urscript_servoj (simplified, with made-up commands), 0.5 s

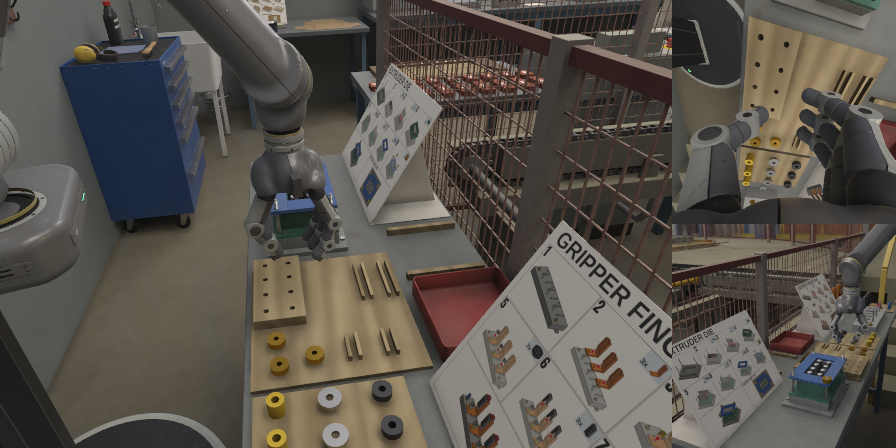R joints 5 20 -10 122 -6 45 -29, 492 -108 991, 0 0 -100, 100 -4 0, 42, tips 0 -33 176, 30 31 178, 0 32 178, -30 31 178. Torso joints 817. Base. Camera 340 -745 1427, 29 80 -53, 93 -36 -4
servoj([0.0946, 0.3561, -0.1741, 2.1215, -0.0980, 0.7804, -0.5059])
rq_move(185)
set_thumb([0.000, -0.033, 0.176])
set_index([0.030, 0.031, 0.178])
set_middle([0.000, 0.032, 0.178])
set_ring([-0.030, 0.031, 0.178])
set_torso([0.817])
set_base([0.000, 0.000, 0.0000])

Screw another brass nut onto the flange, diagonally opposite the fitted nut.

servoj([0.4469, 0.4345, -0.0090, 2.0676, -0.1869, 0.7431, -1.4430])
set_base([0.000, 0.000, -0.0002])
